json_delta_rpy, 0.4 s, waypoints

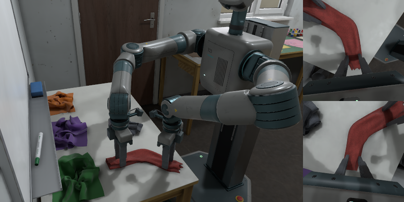R 653 139 797, 0 0 -100, -5 100 0, 38. L 483 222 797, 0 0 -100, -80 -59 0, 38. Base. Camera 867 813 1469, -39 -78 -49, -91 42 5

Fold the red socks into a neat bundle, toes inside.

{"right": {"position": {"x": 0.1, "y": -0.9, "z": 12.7}, "rotation": {"roll": -0.1, "pitch": 0.1, "yaw": 0.0}, "grip": 0.32}, "left": {"position": {"x": 0.0, "y": -0.1, "z": 9.8}, "grip": 0.32}, "base": {"forward": 0.0, "left": 0.1, "turn_left": 0.0}}
